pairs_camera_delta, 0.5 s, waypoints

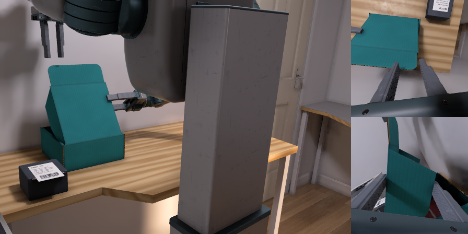R -290 -55 1392, -80 11 -59, -51 39 77, 96. L -444 -229 1238, 0 98 21, -60 17 -78, 44. Base. Camera 547, 6 -96 -27

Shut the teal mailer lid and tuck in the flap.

R: position x=+0 y=+0 z=+1 rotation rx=+0.0 ry=+0.4 rz=-0.3 grip=-3 | L: position x=+32 y=-3 z=+7 rotation rx=+0.4 ry=-23.4 rz=-4.4 grip=+6 | base forward=+0 left=+0 turn_left=+0.0
